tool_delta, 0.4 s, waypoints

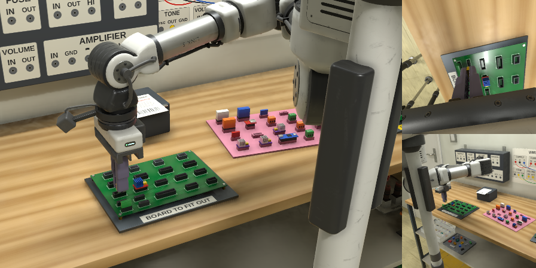R -135 563 872, 0 100 0, -48 0 88, 4. Base. Camera 628, 1 47 88, 100 -2 0

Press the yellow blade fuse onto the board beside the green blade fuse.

R500500504500500500496 B500500500
